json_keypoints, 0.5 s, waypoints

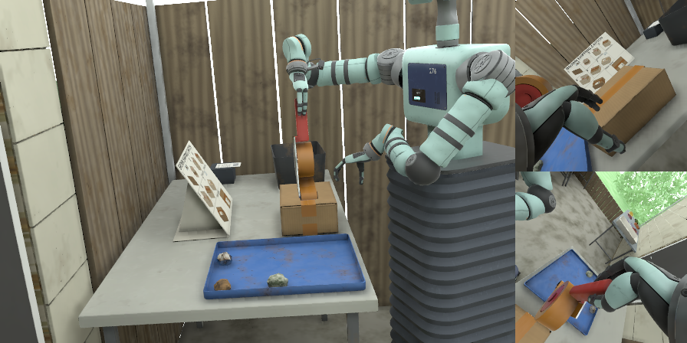R 432 -119 422, 3 -7 -100, 36 93 -6, 17, tips 12 24 104, 18 53 106, 5 55 105. L 248 -193 159, 15 -24 -96, -86 44 -25, 70, tips 13 4 105, 18 -82 105, 4 -74 106. Base. Camera 1050 1361 660, -29 -92 -25, -94 32 -8
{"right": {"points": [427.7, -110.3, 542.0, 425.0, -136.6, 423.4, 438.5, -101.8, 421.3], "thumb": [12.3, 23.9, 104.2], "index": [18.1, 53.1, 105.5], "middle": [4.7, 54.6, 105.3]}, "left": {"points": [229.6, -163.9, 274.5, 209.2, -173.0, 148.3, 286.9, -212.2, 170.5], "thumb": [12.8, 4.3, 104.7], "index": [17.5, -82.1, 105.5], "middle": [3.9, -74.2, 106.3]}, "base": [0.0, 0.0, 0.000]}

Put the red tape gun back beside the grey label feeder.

{"right": {"points": [426.6, -115.0, 547.5, 426.8, -133.2, 428.3, 434.9, -112.3, 427.3], "thumb": [17.3, 47.9, 95.2], "index": [16.7, 36.2, 99.6], "middle": [4.5, 45.3, 101.3]}, "left": {"points": [226.8, -159.3, 280.9, 204.2, -166.3, 154.3, 285.6, -207.4, 176.8], "thumb": [12.7, 4.2, 104.7], "index": [17.5, -82.2, 105.7], "middle": [3.9, -82.7, 105.4]}, "base": [0.0, -0.1, 0.000]}
